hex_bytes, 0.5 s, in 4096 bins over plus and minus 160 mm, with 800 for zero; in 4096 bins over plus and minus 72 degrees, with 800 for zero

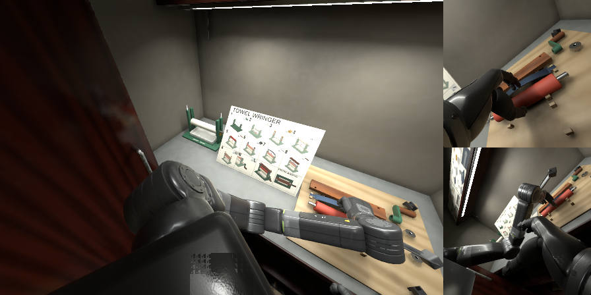R 195 408 -9, -68 -6 73, 73 -3 68, 96, tips 15 -12 123, 21 106 124, 4 106 125, -13 107 122, -28 104 102. L 454 536 234, 14 97 22, -53 26 -81, 49, tips 15 -15 124, 24 -79 126, 7 -79 126, -10 -40 66, -21 -39 60. Base. Head 63 41. Camera 589, 0 66 75, 100 0 0

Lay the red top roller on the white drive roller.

8008008008008008000008008008008008008008008008008008008008008008007F682F8A48008008008088007E97FF800828800800829800800800800800800800800800800800800
